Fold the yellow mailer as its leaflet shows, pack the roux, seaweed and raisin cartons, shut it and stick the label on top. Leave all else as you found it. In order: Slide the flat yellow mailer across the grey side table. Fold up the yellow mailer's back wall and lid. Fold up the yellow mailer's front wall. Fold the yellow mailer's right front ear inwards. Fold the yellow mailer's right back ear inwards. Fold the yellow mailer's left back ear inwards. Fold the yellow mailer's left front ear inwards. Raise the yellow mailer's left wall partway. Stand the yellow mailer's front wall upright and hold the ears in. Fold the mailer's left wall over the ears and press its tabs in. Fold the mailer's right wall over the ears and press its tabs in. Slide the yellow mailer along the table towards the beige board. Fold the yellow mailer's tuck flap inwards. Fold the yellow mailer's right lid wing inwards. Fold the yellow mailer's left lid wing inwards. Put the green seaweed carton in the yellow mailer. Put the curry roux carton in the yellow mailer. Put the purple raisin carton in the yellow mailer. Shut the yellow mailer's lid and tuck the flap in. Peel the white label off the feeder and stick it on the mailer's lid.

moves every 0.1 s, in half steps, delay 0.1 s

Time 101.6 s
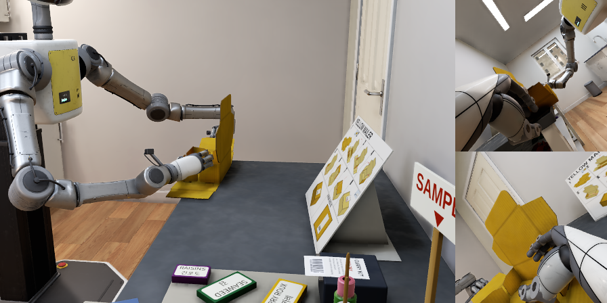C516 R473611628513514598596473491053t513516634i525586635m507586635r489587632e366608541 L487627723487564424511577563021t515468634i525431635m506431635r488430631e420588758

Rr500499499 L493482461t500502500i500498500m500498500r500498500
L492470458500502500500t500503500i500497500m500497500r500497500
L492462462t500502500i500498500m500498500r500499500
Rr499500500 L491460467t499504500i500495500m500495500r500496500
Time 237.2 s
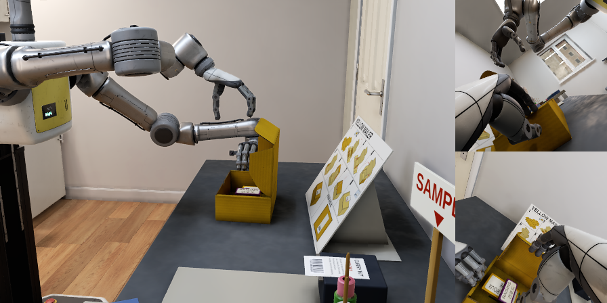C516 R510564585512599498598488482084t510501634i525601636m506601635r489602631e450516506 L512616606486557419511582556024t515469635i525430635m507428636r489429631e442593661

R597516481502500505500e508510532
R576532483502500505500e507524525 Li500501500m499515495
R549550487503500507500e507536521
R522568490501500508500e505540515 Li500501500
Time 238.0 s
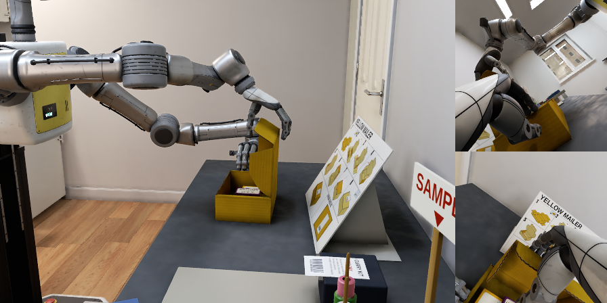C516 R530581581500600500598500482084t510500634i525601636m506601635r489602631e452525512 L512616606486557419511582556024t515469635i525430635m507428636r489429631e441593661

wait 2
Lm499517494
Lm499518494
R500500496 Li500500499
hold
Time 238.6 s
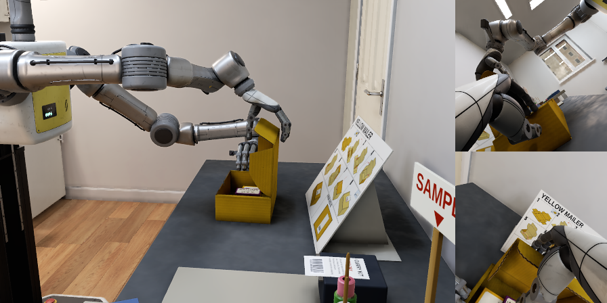C516 R530581581500600500598500482084t510500634i525601636m506601635r489602631e452525512 L512616606486557419511582556024t515469635i525430636m506428636r489429631e441593661

hold
Li500499500m500518493
L497514497505500502500i500499501
R490498498501500502500 Lm500519493
R469498499501500506500
R452496502500500511500
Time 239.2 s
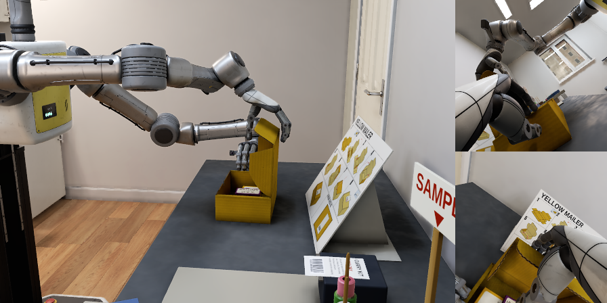C516 R528581581499600500598501482084t510500634i525601636m506601635r489602631e451525510 L512616606486557419511582556024t515469635i525429636m507428636r489429631e442593661

R445498505503500516500
R446504507503500521500 Lm499520493
R449512508504500524500
R453522508504500524500
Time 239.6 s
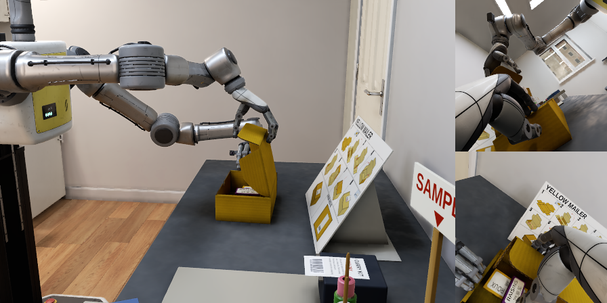C516 R516581582487599502597513482086t510500634i525602635m506602635r489602631e451525508 L513616606486557419511582556024t515469635i525429636m507428636r489429631e442593661

R463534506504500523500 Lm499520492
R473542503504500518500i500498500m500498500
R485546500501500508500
R496546500498500496500 Lm499521492
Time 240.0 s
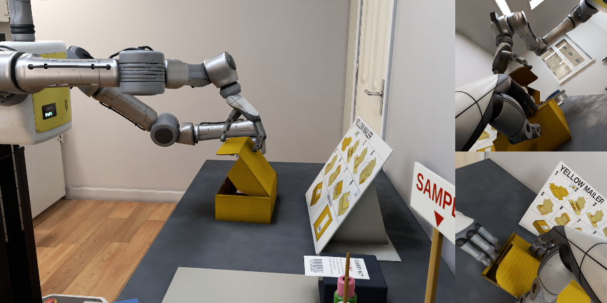C516 R509589584474596505595527482085t510500634i525601635m506602635r489602631e451530508 L512616606486557419511582556024t515469635i525429636m507428636r489429631e442593661

R505542498498500486500m500499501
R511538495497500479500
R513534494496500477500
R517532494496500477500t500502500e501518502
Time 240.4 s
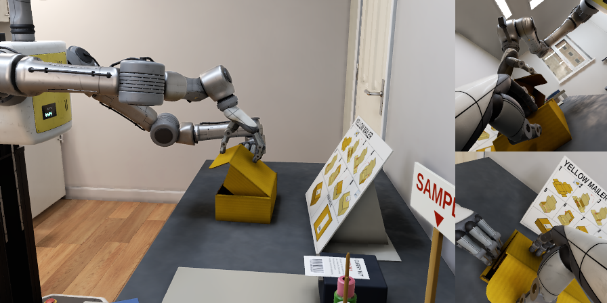C516 R510597584485599503597516482086t510498634i525601635m506601636r489602631e451535507 L512616606486557419511582556024t515469635i525429636m506428636r489429631e442593661

R522532495497500484500t501503500i500501500 Le505498496
R524528494498500490500t501505500
R525524493499500494500 Lm499521491
R519522494t501506501m500501500 Lm499521491
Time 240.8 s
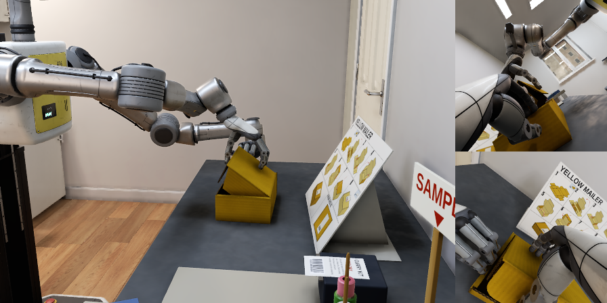C516 R514603583494600501598506482087t510497633i525601635m506601636r489602631e451537508 L512616606486557419511582556024t515469635i525429636m506429636r489429631e442593661

R507518497500500496500t501506501
R497516497499500494500
R491516500t501508501m500499500
R491516500501500497500i500499500m500498500
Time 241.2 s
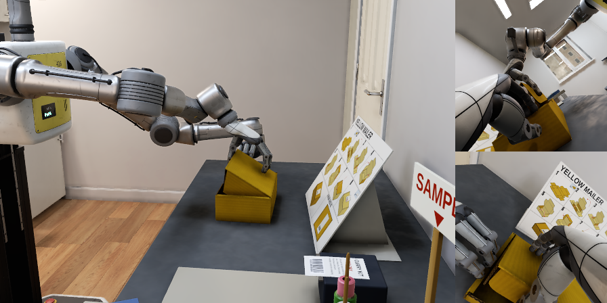C516 R516605583498600500598502482089t510498633i525602635m506603635r489602631e451539508 L512616606486557419512582556024t515469635i525429636m506429635r489429631e442593661

Rt501509501m500497500
Rm500495500 Lm500521492
Rt501509501i500497501m500495501
R499508498t501510501m500494501
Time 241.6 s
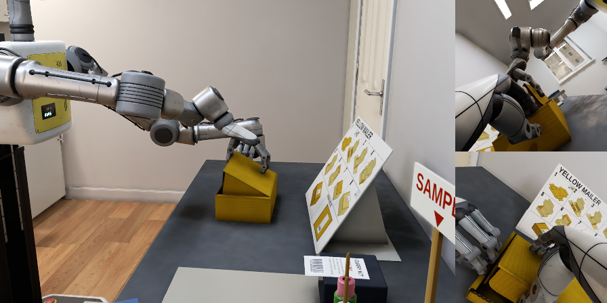C516 R515606583501600500598499482089t510498633i525603635m506604634r489602631e450541508 L512616606486557419512582556024t515469635i525429636m506429635r489429631e442593661

hold
R501508497500500504500t502510501i500496500m500493501 L496508502
Rm500492501 L498496505
Rt502510501m500492502 L499486518
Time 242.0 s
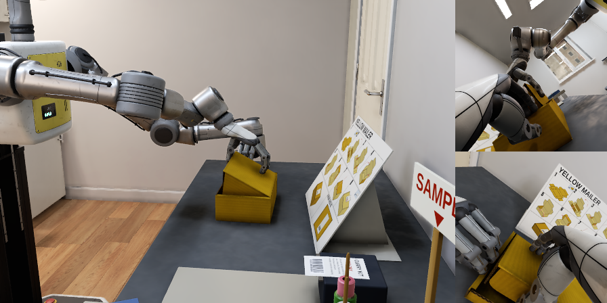C516 R515606583501600500598499482088t510499633i525603635m506604634r489602631e450541508 L512616606486558419511582556023t515469635i525429636m506430635r489429631e442593661

L504472529m500496502
R493508499t501510502i500498501r500501500 L506462541m501483507
R483512501501500508500t502511502i500497501m500492502r499500500 L509456553m501482507
R480512500503500512500t501506502i500500501m500494502r500503500 L506464543
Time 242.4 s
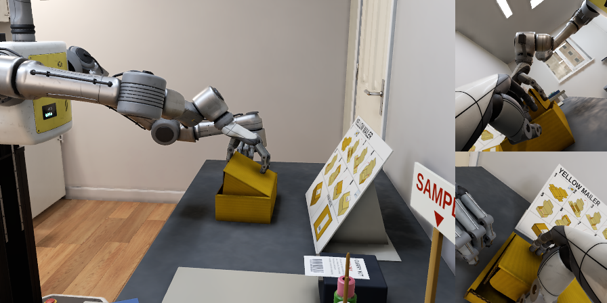C516 R514606583501600499598499482087t510501634i525603635m506605635r489602631e450540507 L514610613485559420511581558019t515469635i525429636m506437633r489429631e442590666

R483512501504500514500 L500482520m500495501
R485510500502500514500t500500501i500501501m500492501r500505500
R488506499501500513500t500500501r500504500
R489504500503500512500t499497500i500503500m500492501r500505500
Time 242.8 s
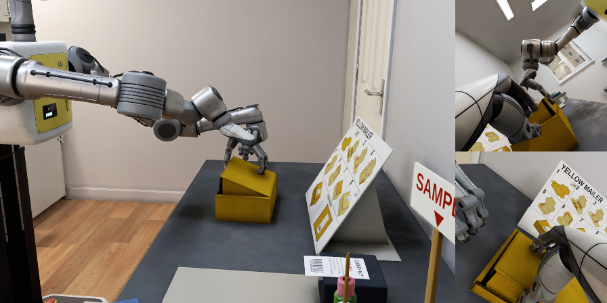C516 R512607583496600500598504482093t510500635i525607636m507611636r489606632e450540507 L514607618485559420511581558023t515469635i525429636m507429635r489429631e442589668

R489502500503500512500t499496500m500491501 L497498499
R491504500503500512500t499493498i500505498m500495501r500505500
R493504499504500514500t499494498i500504499
R496510500503500516500t499495498m500497501
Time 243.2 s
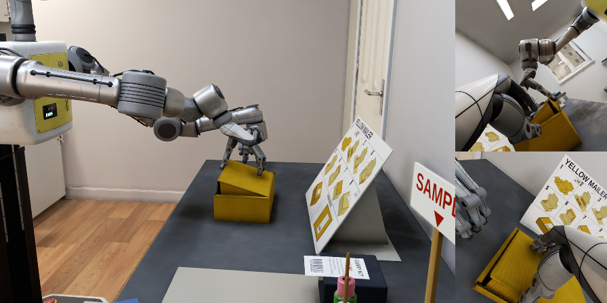C516 R510607584490600502598510482101t509493634i525611635m507610636r489612632e450540507 L514607618485559420511581558023t515469635i525429636m507429635r489429631e442589668

R499514498504500518500t500498499
R499512498504500514500t500499500m499497501
hold
Rm500498501
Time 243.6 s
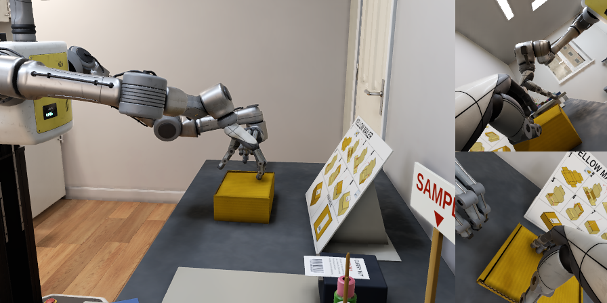C516 R510608584482598503597519482103t509490633i525613635m507610636r489613632e450540508 L514607618485559420511581558023t515469635i525429636m507429635r489429631e442589668

R497508497500500504500m500499501
hold
hold
Rm500500501
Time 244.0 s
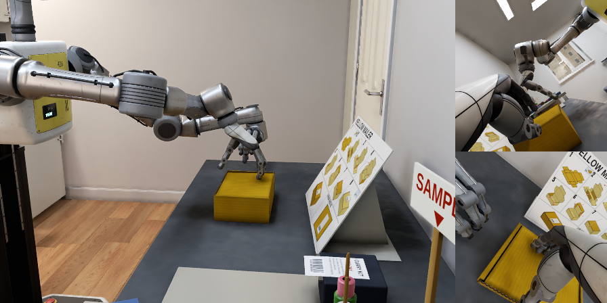C516 R510608584481598503597519482103t509490633i525613635m506610636r489613632e451540509 L514607618485559420511581558023t515469635i525429636m507429635r489429631e443589668

hold
Rm500501500 L498498496
hold
Rm500502500 L498498496
hold
Rm500502501
hold
R496490495501500497500m500503501
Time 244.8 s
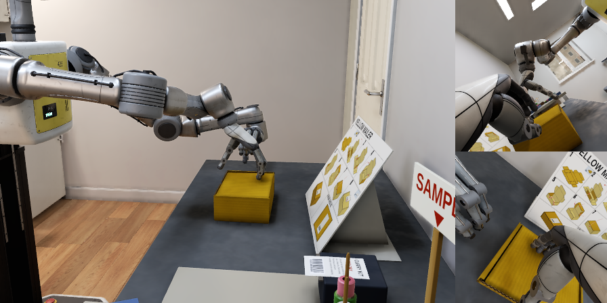C516 R510608584481598503597519482103t509490633i525613635m506611635r489613632e451540509 L515607617485559420511581558023t515469635i525429636m507429635r489429631e443589667

R492466493500500489500
R485448482498500481500m500501500e499472474
R477448469496500477500m500499499e492472458
R470458448495500474500e487480442 Le507488497
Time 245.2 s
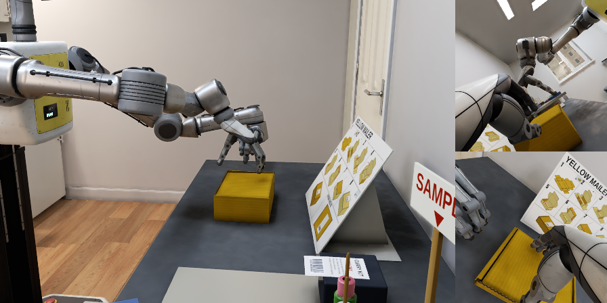C516 R508601581492600501598508482103t509490633i525613635m507614636r489613632e449536502 L515607618485559420511581558023t515469635i525429636m507429635r489429631e443589668

R464468431495500474500
R470482443496500482500
R486490473499500492500
hold
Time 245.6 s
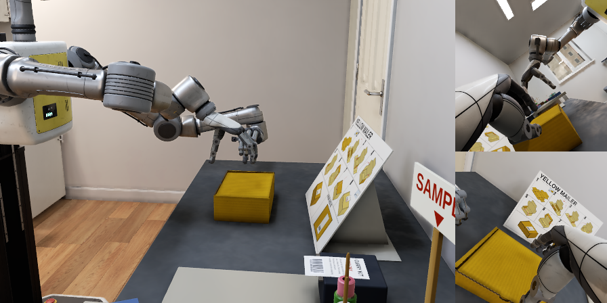C516 R503595570508600499598491482103t509490633i525613635m507613635r489613632e446534490 L515607617485559421511581558023t515469635i525429636m507429635r489429631e443589668

hold
hold
Ri499500500m500498500
Ri497500500m499478498r500489501
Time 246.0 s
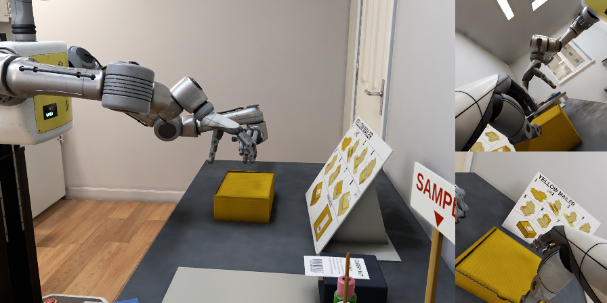C516 R503595570508600498598492482103t509490633i525613635m507613635r489613632e446534490 L515607618485559420511581558023t515469635i525429636m507429635r489429631e443589668

Ri494500500m498454484r499462494
Ri493499500m500442459r500436467
Ri494499500m501458454r500446446
Rm502481467r502471448
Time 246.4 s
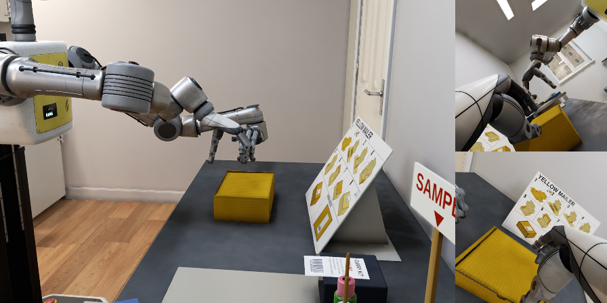C516 R503595570508600498598492482083t509490633i519613634m505566618r487572624e446534490 L515607617485559420511581558023t515469635i525429636m507429635r489429631e443589668

hold
Rm500498493
R498498496t500502501m500500495 Li500501500m500501500r500501500
R501498469t500504501i500496501 L502492495509496500500t500501500i500500499m500500501r500500499
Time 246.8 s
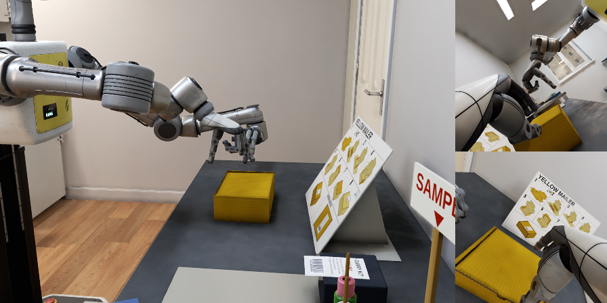C516 R503595570508600498598492482073t509490633i516612634m506546583r489543572e446534490 L515607617485559420511581558023t515469635i525429636m507429635r489429631e443589668

R505498423499500498500t500506501m500501498r500501499e472496438 L508482490522488499500t500500499i500501500m500501500r500501500
R508496391500500496500t500510502i500492502m500500497r500500497e460490415 L512474483531482497500t500501500i500499500m500499500r500499500e488510517
R508496382500498496500t500500499i500496500m500500499r500500499e451492410 L513474481534482498500
R507498385t500501500i500495500e448494418 L516478482532482499500t500501500e501504506
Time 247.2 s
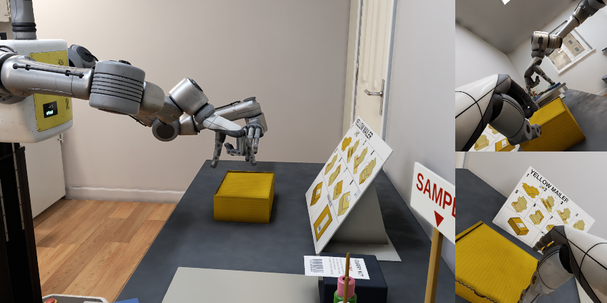C516 R505595553510599498598490482063t510497635i516606636m506547579r489543570e438532474 L518604616493572431505569572024t515469634i525429635m507429635r489429631e440591671

R511494388501500497500t500502498i500497499m500500501r500500501e446490424 L518476485532480499500e502488510
R509496388500500496500t501507499i500496500e444490429 L515476484534480498500e501490506
R506498387498498496500t501508500i500495500e443492436 L515478484533482496500e511484506
R508496387498498496500t501505500i500495500e442492440 L512482488523486498500
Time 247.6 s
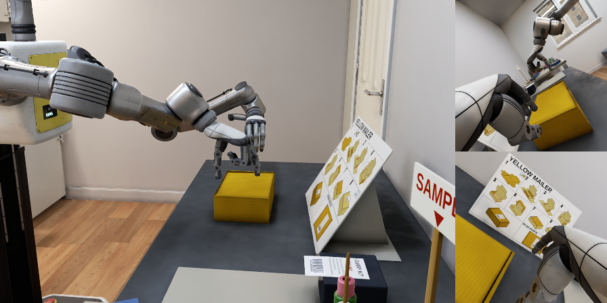C516 R507595528512599498598488484056t511502634i516601635m506547580r489543571e425530458 L522600613502587451494549587025t515470634i525429635m507429635r489428631e440589673

R510498386t501505500i500495500e444494449 L505490496
R511498388500500496500t501507500i500495500e445492450 L499498498
R509496388t501504500i500495500e445492457 L498498501499500498500
R508496387498498496500t501506500i500493500e452488467
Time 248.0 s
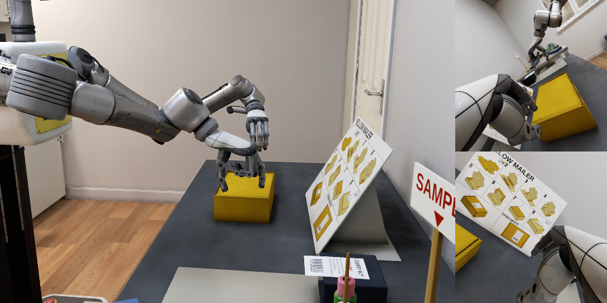C516 R510595506514599498598486484047t512508634i516595635m506547580r489543571e415528449 L524599612504591458490542590025t515470634i525429635m507429635r489428631e441588673

R508498387498498496500
R509494388500500496500t501507500i500493500
R507496389500500496500t501508500i500495500 L497500499
R510496390t502509500i500493500
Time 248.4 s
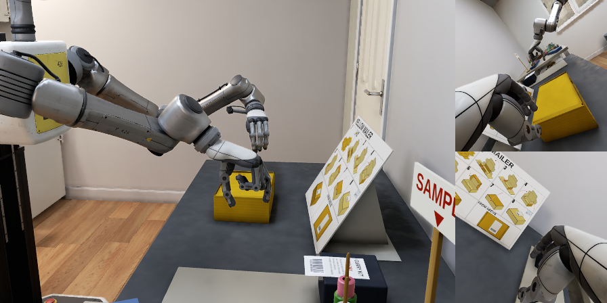C516 R512594479517599498597483485035t513515634i516586635m506547580r489543571e402525440 L524599612505590458491543590025t515470634i525429635m507429635r489428631e441588674

R510496390498500496500t501508500i500495500e477492488
R509496388498498496500t501507500i500493500e481490491
R509496388498498496500t501507500e489492496
R505496419500500496500t500502500i500495500e500496500
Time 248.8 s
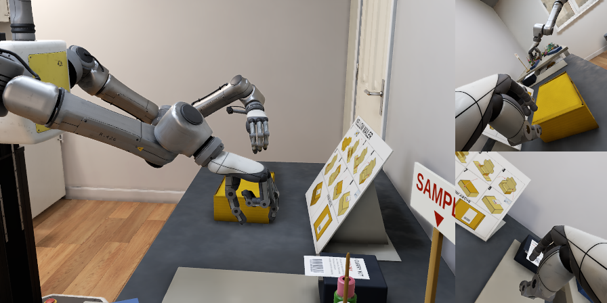C516 R515594454519598497597481487022t514525634i517579636m506547580r489543571e397523438 L524599612505590458491543590025t515470634i525429635m507429635r489428631e441589673

R502494466t501502500i500495500e503500501
Rt500499500i500497500
Rt500504499i500495499
Rt500501500i499498500
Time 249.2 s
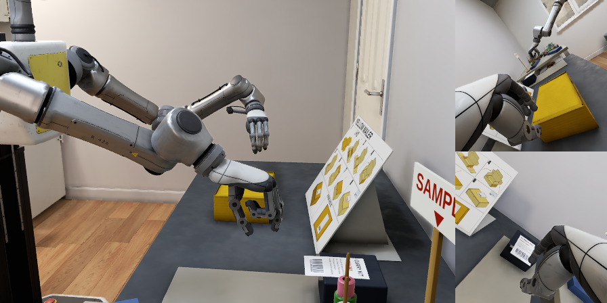C516 R516594446520598498597480487018t515527634i517575636m507547580r489543571e396523438 L524599612505590458491543590025t515470634i525429635m507429635r489428631e441588673

Ri500499500
Rt500504499i500494499m500500499r500500499
R496498506t500500501i500499500m500500501r500500501 L498498505
Rt500502500i500497500m500500501
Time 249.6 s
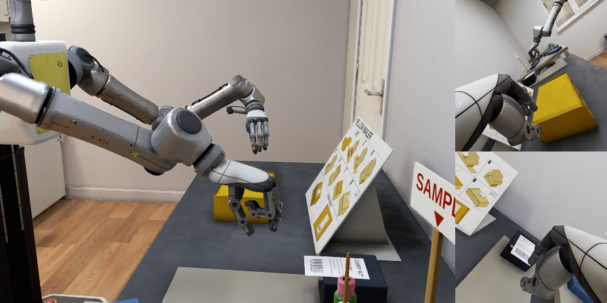C516 R516594446520598498597480487012t515530633i517570635m507547579r489543571e396523438 L524599612505590458491543590025t515470634i525429635m507429635r489428631e441588673

Rt500506499i501494499m500500499r500500499
Rt500499500i500501500m500501500r501500500
Rt499498500i499503500m500500501
Rm500500501r500500501
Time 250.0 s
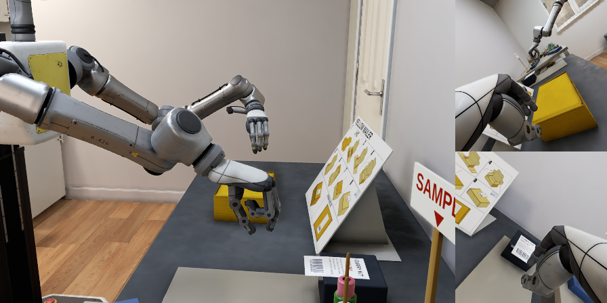C516 R516594447520598498597480487012t515530634i517570635m507547580r490543571e396523438 L524599612505590458491543590025t515470634i525429635m507429635r489428631e441588674

R498498505500498500500
R500504515502492499500
R502512530504486500500e511518504
R506518541508478499500e513528505
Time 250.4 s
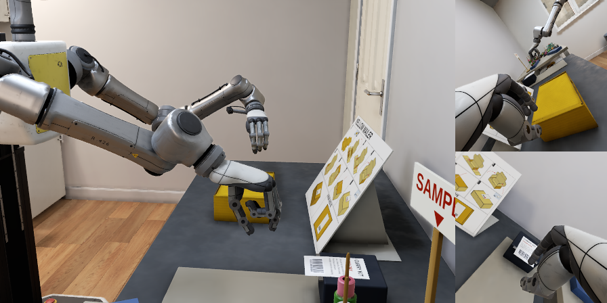C516 R516595450520598500598480492014t515529634i516572635m507547580r489543571e397524438 L524599612505590458491543590025t515470634i525429635m507429635r489428631e441588674

R509520553510472493500e513536505 Le505500498
R511520563512468488500e512542503
R513518567516466482500e511550506
R516514565517466475500e510560507
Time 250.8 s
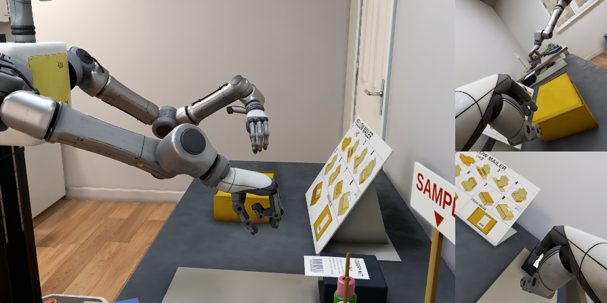C516 R519600463526595515595472512014t515529634i516572635m507547580r489543571e398533438 L524599612505590458491543590025t515470634i525429635m507429635r489428631e441588674

R519506557517470464500e508562507
R521502546515480456500e505564506
R521494528512490453500e495566509
R518494510508502450500e491570509
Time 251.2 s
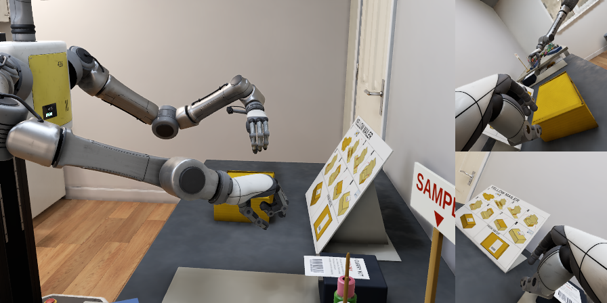C516 R525600473549581530579443522014t515529634i516572635m507547580r489543571e397546439 L524599612505590458491543590025t515470634i525429635m507429635r489428631e441588674

R516494486506514451500e489568509
R510496465502526455500e487566510
R503504448499534463500e485564511
R495512436498540470500e483560512
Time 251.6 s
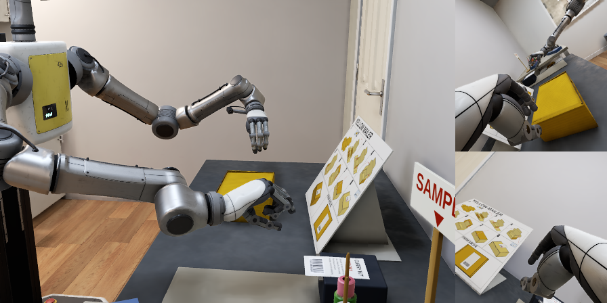C516 R529599465578560521559420509014t515529634i516572635m507547580r489543571e393560441 L524599612505590458491543590025t515470634i525429635m507429635r489428631e441588674

R488518431495540478500e481552511
R484524435494538487500e483548512
R483522444495534494500e485540511
R485520456497526497500e489530509
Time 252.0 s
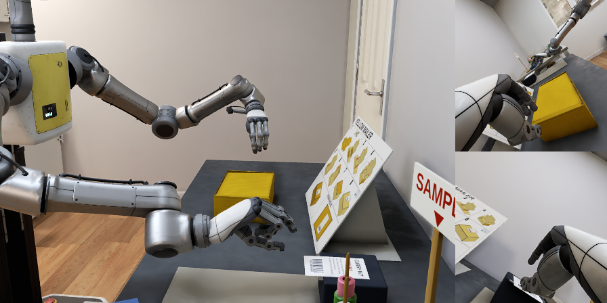C516 R527603450586551496551414496014t515529634i516572635m507547580r489543571e388569442 L524599612505590458491543590025t515470634i525429635m507429635r489428631e441588674

R487512471497518499500e496518506
R492506488
R497498499
hold
